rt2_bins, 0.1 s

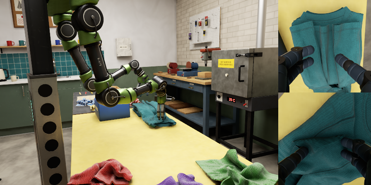R 554 -145 841, 0 0 -100, -75 -66 0, 56, tips 0 -37 146, 12 36 147, -12 36 147. L 602 147 941, 0 0 -100, 89 -46 0, 36, tips 0 27 145, 12 -26 146, -12 -26 147. Base. Camera -231 -1195 1227, 50 85 -17, 86 -51 -4

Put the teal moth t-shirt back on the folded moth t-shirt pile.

0 128 128 132 128 128 128 142 128 128 128 128 128 128 128 128 128 128 128 128 128 128 128 181 128 128 128 128 128 128 128 128 128 128 128 128
